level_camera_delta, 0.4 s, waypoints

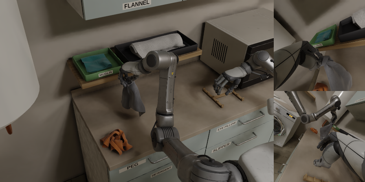R 432 872 1132, -36 93 -11, -89 -37 -27, 44, tips 14 21 135, 25 81 135, 7 81 136, -12 82 132. L -44 740 1040, -17 97 17, 86 23 -45, 0, tips 19 -53 131, 29 -64 136, 5 -58 134, -11 -54 131. Base. Camera 996, 0 61 80, 100 1 0

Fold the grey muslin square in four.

R500500500500500500501t500500500i500500500m500500500r500499500 L546462500502522503500t503473485i492526488m500508496r500500500 B500500500
